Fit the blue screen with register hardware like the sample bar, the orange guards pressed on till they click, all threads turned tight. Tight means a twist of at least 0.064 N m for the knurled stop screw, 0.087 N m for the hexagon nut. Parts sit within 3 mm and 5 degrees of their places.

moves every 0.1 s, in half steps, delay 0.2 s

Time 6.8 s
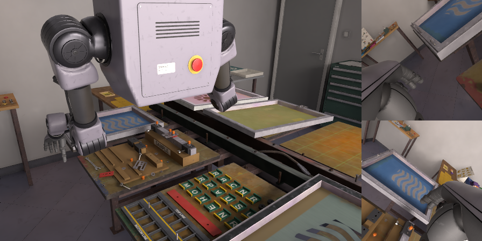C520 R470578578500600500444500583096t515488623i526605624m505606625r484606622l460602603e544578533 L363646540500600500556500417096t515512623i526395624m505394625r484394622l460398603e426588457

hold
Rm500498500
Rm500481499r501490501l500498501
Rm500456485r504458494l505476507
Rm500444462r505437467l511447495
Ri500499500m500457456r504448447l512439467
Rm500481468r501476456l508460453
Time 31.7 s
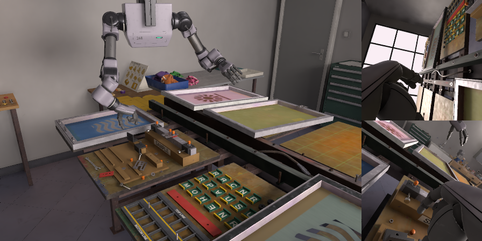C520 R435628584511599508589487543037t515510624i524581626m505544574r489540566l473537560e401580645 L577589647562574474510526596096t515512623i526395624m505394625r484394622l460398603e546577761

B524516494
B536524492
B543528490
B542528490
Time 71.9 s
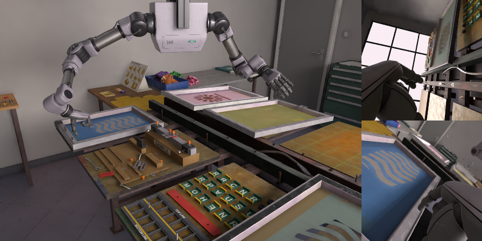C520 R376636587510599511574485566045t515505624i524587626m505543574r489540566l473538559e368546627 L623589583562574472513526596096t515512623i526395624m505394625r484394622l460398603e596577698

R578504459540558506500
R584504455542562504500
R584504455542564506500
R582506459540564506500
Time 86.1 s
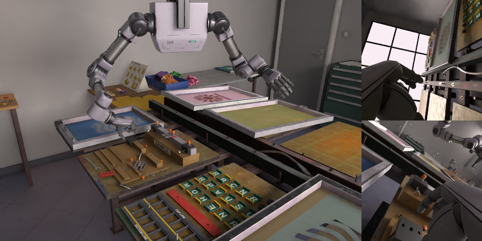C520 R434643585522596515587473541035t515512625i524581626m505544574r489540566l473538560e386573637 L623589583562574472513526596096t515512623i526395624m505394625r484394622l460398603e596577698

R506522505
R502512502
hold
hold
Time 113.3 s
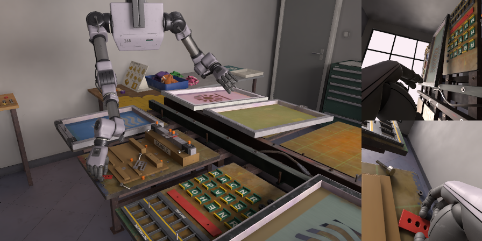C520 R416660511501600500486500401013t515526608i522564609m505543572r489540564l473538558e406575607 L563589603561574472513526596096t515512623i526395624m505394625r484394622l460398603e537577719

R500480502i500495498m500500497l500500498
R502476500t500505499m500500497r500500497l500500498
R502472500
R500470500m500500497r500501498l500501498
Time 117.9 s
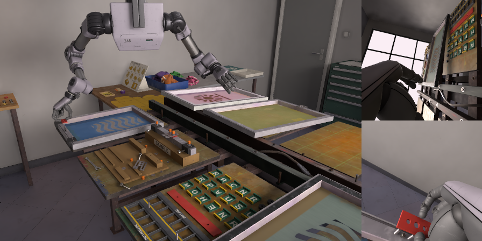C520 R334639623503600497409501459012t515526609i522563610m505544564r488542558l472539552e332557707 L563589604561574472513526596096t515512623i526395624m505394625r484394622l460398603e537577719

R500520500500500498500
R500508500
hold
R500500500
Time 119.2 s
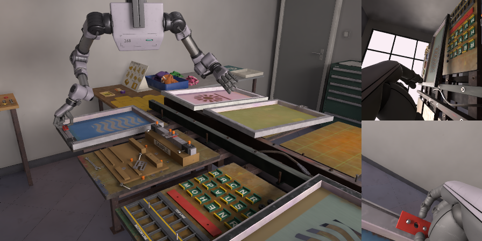C520 R334648623503600497409501459012t515526609i522563610m505544564r488542558l472539552e339564708 L563589604561574472513526596096t515512623i526395624m505394625r484394622l460398603e537577719

R500512500
R500514500
R500510500
hold
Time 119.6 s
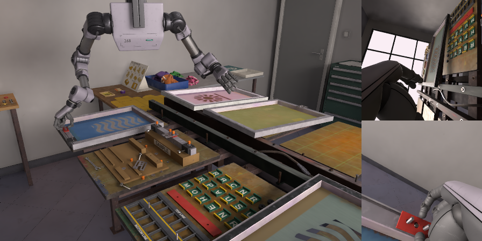C520 R335651623503600497409501459012t515526609i522563610m505544564r488542558l472539552e341566707 L563589603561574472513526596096t515512623i526395624m505394625r484394622l460398603e537577719

hold
Rt501502499i500498499
Rt501500500i500499500
Rt500499500i500501500
hold
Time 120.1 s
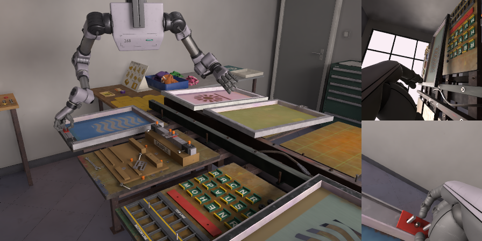C520 R335652623503600497409501459013t515526609i522563609m505544564r488542558l472539552e342567707 L563589603561574472513526596096t515512623i526395624m505394625r484394622l460398603e537577719

Rt499498500i500502500
Rt500497500i501505500m500499503r500499502l500499502
Rt501494500i501508500m500499506r500499505l500499504
Rt501492501i501510500m500499507r500499506l500499505
Rt500491502i501510501m500500506r500499506l500499505
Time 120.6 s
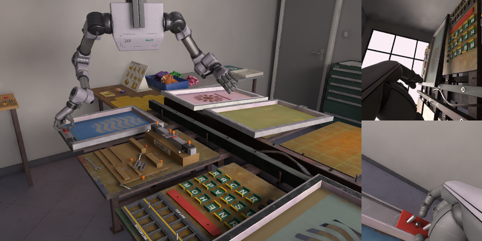C520 R335652623503600497409501459017t515523609i523567610m505544566r488541558l473539553e342567707 L563589603561574472513526596096t515512623i526395624m505394625r484394622l460398603e537577719

Rt500495501m500500502
Ri500504501m500500503l500500502
Rm500500503r500500501l500500501
Rm500501504l500500501
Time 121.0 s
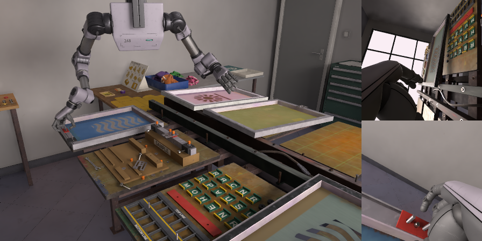C520 R334652623503600497409501459031t515515610i524578610m505543571r489540565l473537558e342566707 L563589603561574472513526596096t515512623i526395624m505394625r484394622l460398603e537577719

Rm500501504
R500490500m500501504
R502470500
R500450500502504500500m500499500
R500440500502512500500m500500498
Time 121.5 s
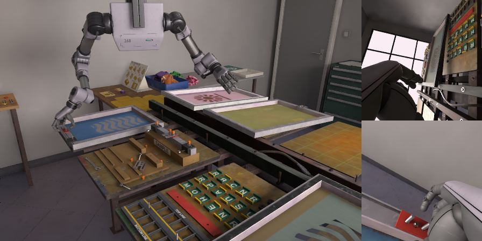C520 R334651623503600497409501459031t515515610i524578611m505544576r489540566l473538559e341566707 L563589604561574472513526596096t515512623i526395624m505394625r484394622l460398603e537577719

R500438498500520500500
R500436500500530500500
R500442500500530500500
R500454500500524500500
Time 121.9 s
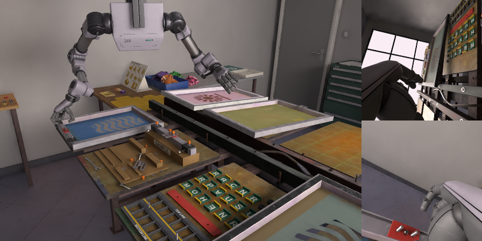C520 R335640623503600497406502466031t515515610i524578611m505544575r489540566l473538559e335561707 L563589603561574472513526596096t515512623i526395624m505394625r484394622l460398603e537577719

R500470500500516500500
hold
hold
hold
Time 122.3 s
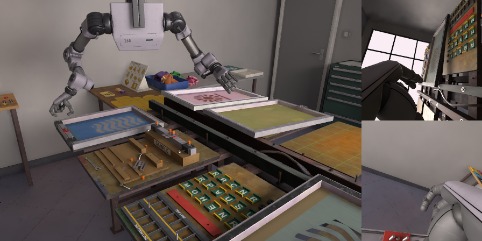C520 R334630623502600496401502483032t515515610i524578611m505544575r489540566l473538559e330559704 L563589603561574472513526596096t515512623i526395624m505394625r484394622l460398603e537577719

hold
B501502500
B504507500
B508514500
B512521500
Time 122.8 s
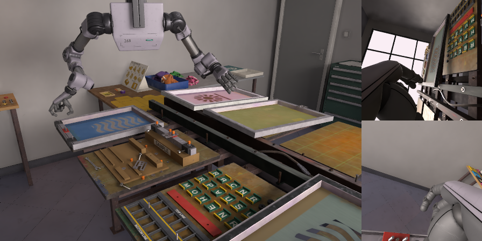C520 R334630623502600496401502484032t515515610i524578611m505544575r489540566l473538559e330559703 L563589603561574472513526596096t515512623i526395624m505394625r484394622l460398603e537577719

B516529500
B519536500
B523542500
B526547500
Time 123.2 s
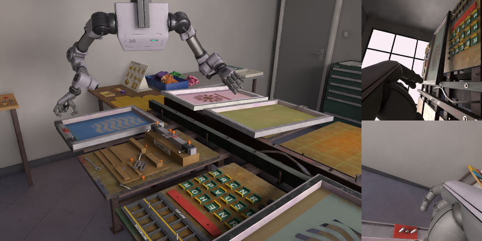C520 R343630621502600496401502484032t515515610i524578611m505544575r489540566l473538559e339559701 L572589601561574472513526596096t515512623i526395624m505394625r484394622l460398603e545577716

B529551500
B531557501
B533561501
B534563500
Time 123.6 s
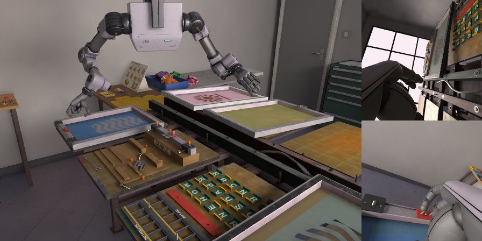C520 R364630615502600496401502484032t515515610i524578611m505544575r489540566l473538559e359559695 L593589596561574472513526596096t515512623i526395624m505394625r484394622l460398603e566577711

B535564500
B536564500
B537566501
B536565500
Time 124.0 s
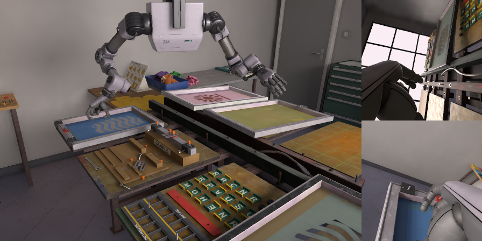C520 R392630608502600496401502483032t515515610i524578611m505544575r489540566l473538559e387559688 L621589588562574472513526596096t515512623i526395624m505394625r484394622l460398603e594577704

B534563500
B534562500
B531557501
B530554500
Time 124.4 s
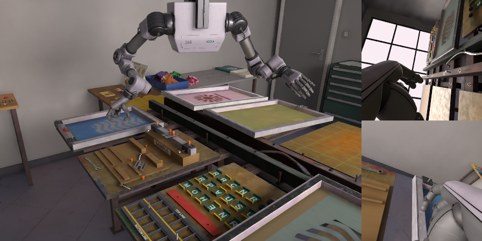C520 R422630600502600496401502483032t515515610i524578611m505544575r489540566l473538559e417559680 L651589581561574472513526596096t515512623i526395624m505394625r484394622l460398603e624577696

B527550500
B524543500
B521538500
B517531500
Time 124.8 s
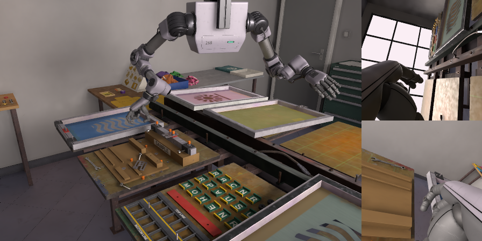C520 R448630593503600496401502483032t515515610i524578611m505544575r489540566l473538559e442559673 L676589574562573472513526596096t515512623i526395624m505394625r484394622l460398603e649577689

B513524500
B509517500
B505509500
hold
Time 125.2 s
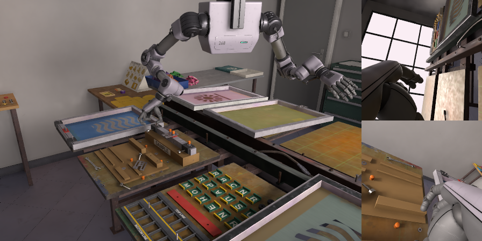C520 R462630589502600496401502483032t515515610i524578611m505544575r489540566l473538559e457559669 L691589570562574472513526596096t515512623i526395624m505394625r484394622l460398603e664577685

hold
hold
hold
R499486490500502500500
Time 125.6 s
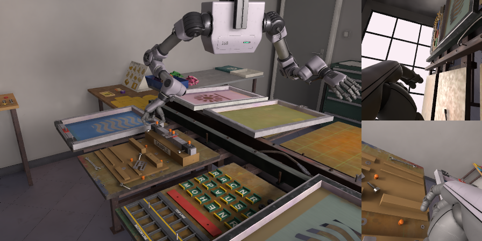C520 R464630589502600496401502483032t515515610i524578611m505544575r489540566l473538559e460559669 L694589569561574472513526596096t515512623i526395624m505394625r484394622l460398603e667577685

R496474476500506502500
R491476445497514506500
R490492417497522508500
R487500396497526510500
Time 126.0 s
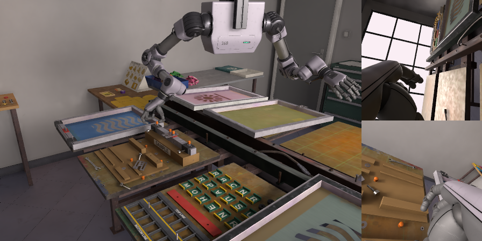C520 R464627587502600496401501485032t515515610i524578611m505544575r489540566l473538559e457558666 L694589570561574472513526596096t515512623i526395624m505394625r484394622l460398603e666577685

R486500388499528512500
R484500390499528512500
R486500390497528510500
R484500390497528512500
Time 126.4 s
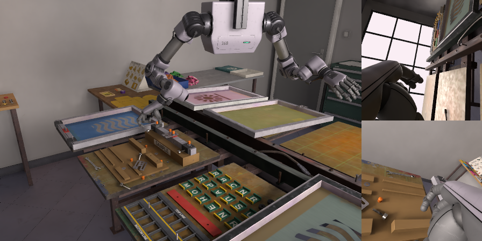C520 R461626567494600494400495502032t515515610i524578611m505544575r489540566l473538559e465576648 L694589569562574472513526596096t515512623i526395624m505394625r484394622l460398603e666577685

R486504392497528512500
R487520400497524512500
R487542421497520510500
R492566453497512506500
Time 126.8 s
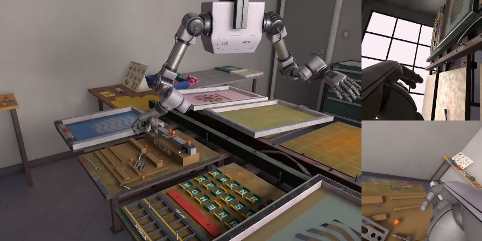C520 R458626545486599495403488522032t515515610i524578611m505544575r489540566l473538559e478587623 L694589569562574472513526596096t515512623i526395624m505394625r484394622l460398603e666577685

R498578480
R498572498
R500552502
R500528502
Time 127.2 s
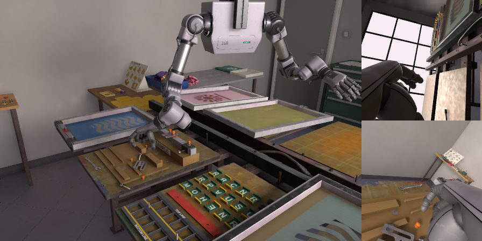C520 R456638533482598496407484532032t516515610i524578611m505544575r489540566l473538559e489590609 L694589569562574472513526596096t515512623i526395624m505394625r484394622l460398603e666577685

hold
hold
hold
hold
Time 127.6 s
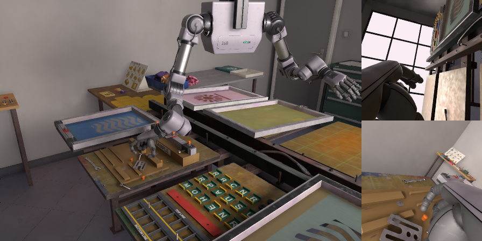C520 R456645534481598495406484532032t516515610i524578611m505544575r489540566l473538559e491591609 L694589569562574472513526596096t515512623i526395624m505394625r484394622l460398603e666577685

hold
R498500500
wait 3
Rt500498503i500502503
hold
Rt500498502
hold
hold
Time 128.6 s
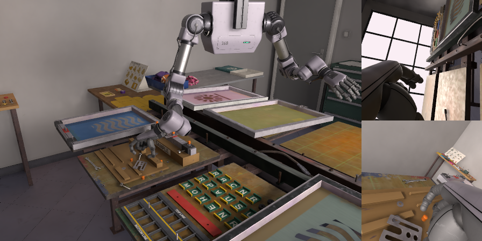C520 R456645534482598495406484531035t515512612i524581614m505544575r489540566l473538559e491591609 L694589569562574472513526596096t515512623i526395624m505394625r484394622l460398603e667577685

hold
R498512498502498500500
R495530493506496499500
R493546491506496499500
R492548495
R494542499502498500500
R494532499
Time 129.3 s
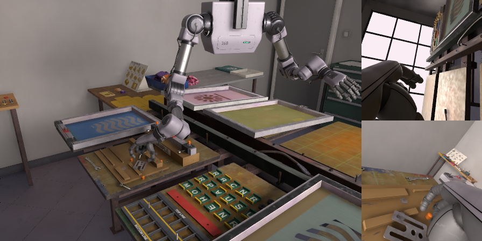C520 R455650532482598498406484529035t515512612i524581614m505544575r489540566l473538559e492591606 L694589569562574472513526596096t515512623i526395624m505394625r484394622l460398603e666577685

R496520500500500500500
hold
hold
Rt502498503
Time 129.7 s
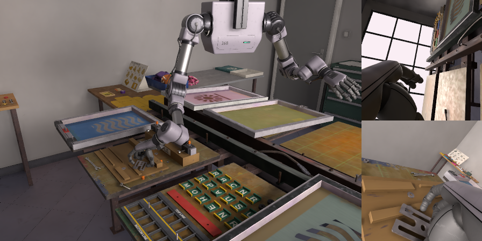C520 R454656532482598498405484528034t514513611i524581614m505544575r489540566l473538559e494591604 L694589569562574472513526596096t515512623i526395624m505394625r484394622l460398603e666577685

hold
R500510504
Rt501503498i500497496
Rt501505498i500495496
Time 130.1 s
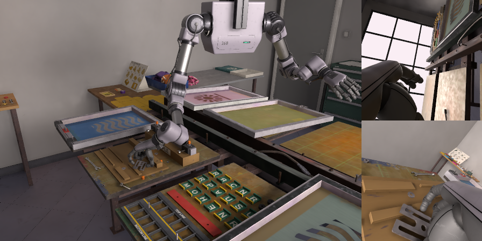C520 R454656532483598498405484528034t515513611i524580614m505544575r489540566l473538559e494591605 L694589569561574472513526596096t515512623i526395624m505394625r484394622l460398603e666577685

hold
Rt500504499i500496499
Rt500504500i500499500
Rt500505500i500497499m500499499
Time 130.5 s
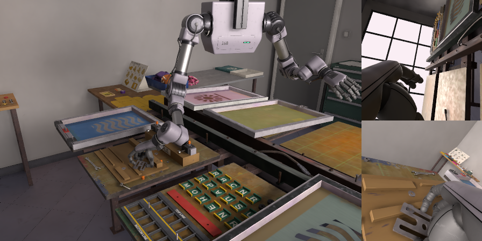C520 R454657532483599498405484528028t516517608i524576610m505544575r489540566l473538559e494591604 L694589569562574472513526596096t515512623i526395624m505394625r484394622l460398603e666577685

Rt500506500i500496499m500500497r500500497l500500498
hold
R500500504m500500497r500500497l500500497
R502494504m500500497r500500497
R502486502m500500497l500500498
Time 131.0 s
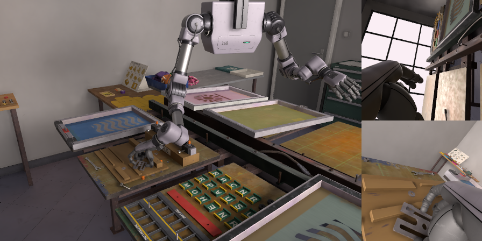C520 R454657532483598498405484528026t515518608i523575609m505544572r489540564l473538558e494591604 L694589569562574472513526596096t515512623i526395624m505394625r484394622l460398603e667577685

R504478500t501505499i500495499m500500497r500500497l500500498
R504466498
R504454500t501506499m500500497r500501497l500500498
R504440502
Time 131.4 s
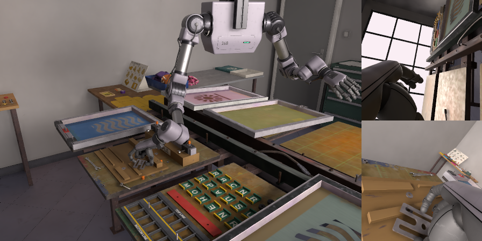C520 R454654532482598498406484529025t515519609i523575610m505544569r489540561l473538555e493591605 L694589569562574472513526596096t515512623i526395624m505394625r484394622l460398603e667577685

R502428500m500500497r500501498l500501498
R500428500
R500444500m500501497r500501499l500501498
R500464500
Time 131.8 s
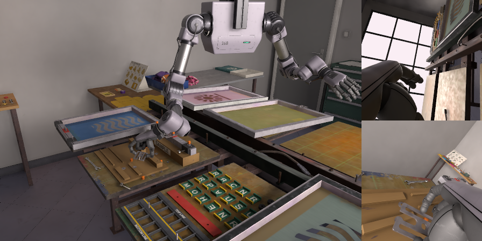C520 R455643533482598498406483528025t515519609i523575610m505544566r488541558l473538553e490590608 L694589570561574472513526596096t515512623i526395624m505394625r484394622l460398603e667577685

hold
Rr500501499l500501499
hold
hold
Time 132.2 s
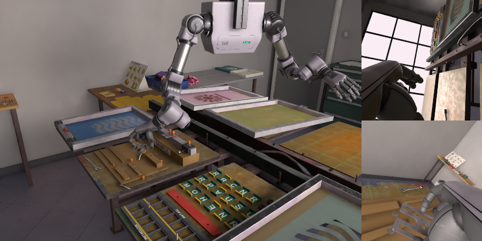C520 R455634533482598498406483529026t515519609i523575610m505545563r488542557l473539552e487590608 L694589569562574472513526596096t515512623i526395624m505394625r484394622l460398603e667577685

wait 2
B502497494
B506493483
B510487468
B514482457
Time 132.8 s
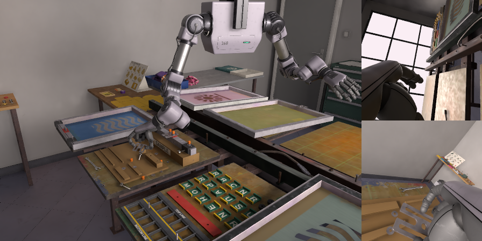C520 R454635533482598499406483530026t515519609i523575610m505545563r488543556l472540551e487590608 L693589568561574471514525596096t515512623i526395624m505394625r484394622l460398603e666577684

B517477445
B520473436
B522471429
B524468424
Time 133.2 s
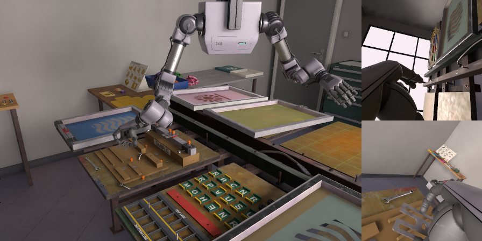C520 R433635542482598501411484542026t515519609i523575610m505545563r488543556l472540551e477590611 L674589544557574463527526593096t515512623i526395624m505394625r484394622l460398603e664577666

B525466419
B525466418
B524466419
B523468423
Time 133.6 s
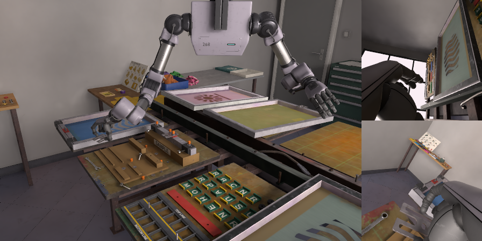C520 R402634561483598505422484560026t515519609i523575610m505545563r488543556l472540551e461590619 L638589511548574452546525585096t515512623i526395624m505394625r484394622l460398603e655578633

B522470429
B520474436
B517478446
B514482456
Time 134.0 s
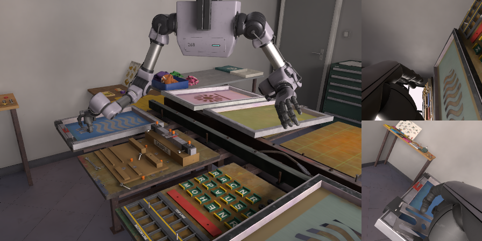C520 R376634587484598508437484576026t515519609i523575610m505545563r488543556l472540551e446590631 L596589487536574443563525573096t515512623i526395624m505394625r484394622l460398603e638578601

B510487469
B506492481
hold
hold
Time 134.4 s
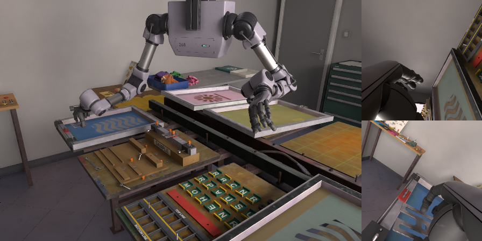C520 R365634603485598510446484582026t515519609i523575610m505545563r488543556l472540551e439590640 L572589478529574439571525565096t515512623i526395624m505394625r484394622l460398603e626578585

hold
hold
hold
R483498509498502498500
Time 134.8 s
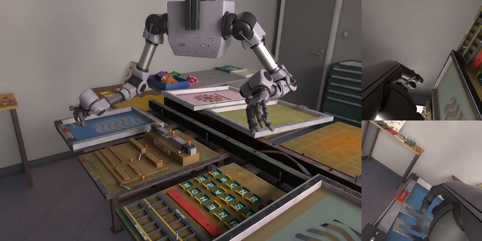C520 R365635604485598510446483583026t515519609i523575610m505545563r488543556l472540551e438590641 L571589478529574439572526565096t515512623i526395624m505394625r484394622l460398603e624577583

R464498521496504496500
R441496535495508493500
R428496542493510491500
R417494547491510491500
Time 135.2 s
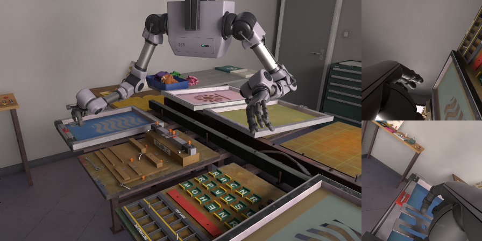C520 R360634606488599509448486584026t515519609i523575610m505545563r488543556l472540551e435588642 L571589478529574439572526565096t515512623i526395624m505394625r484394622l460398603e625577583

R413494550491510489500
R419496547491510489500
R430498538491510491500
R455510526
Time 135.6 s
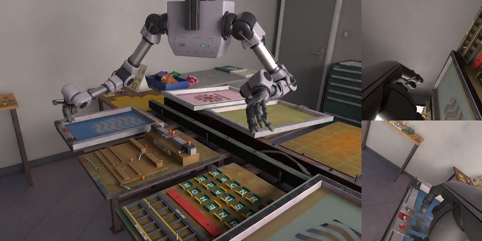C520 R343634616495600503454495588026t515519609i523575610m505545563r488543556l472540551e421580646 L571589478529574439572526565096t515512623i526395624m505394625r484394622l460398603e625577583

R477520514
R496520504500500500500
hold
hold
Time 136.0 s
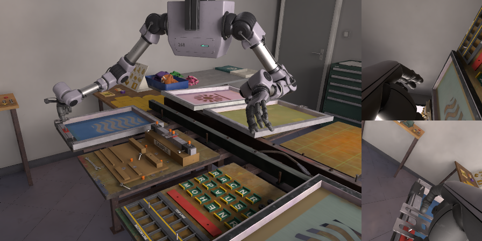C520 R335636620499600500457499590026t515519609i523575610m505545563r488543556l472540551e415575644 L571589478529574439572526565096t515512623i526395624m505394625r484394622l460398603e625577583

hold
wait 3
R500500498
hold
hold
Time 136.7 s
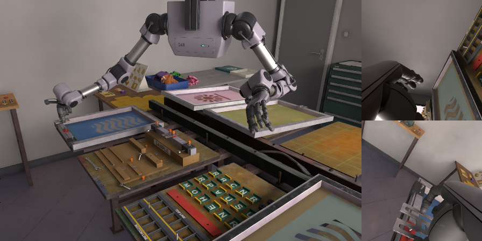C520 R335637620499600500457499590026t515519609i523575610m505545563r488543556l472540551e415575643 L571589478529574439572526565096t515512623i526395624m505394625r484394622l460398603e624577583

hold
R502516502
R502532502498502500500
R502538502
R500534500
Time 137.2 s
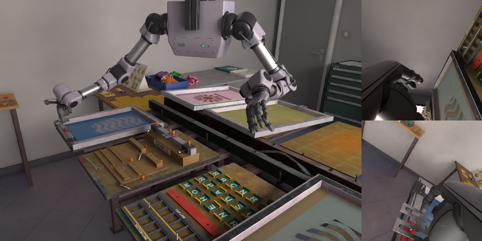C520 R335638620499600500457499590026t515519609i523575610m505545563r488543556l472540551e415576642 L571589478529574439572526565096t515512623i526395624m505394625r484394622l460398603e624577583

R500520500
hold
R500500500
hold
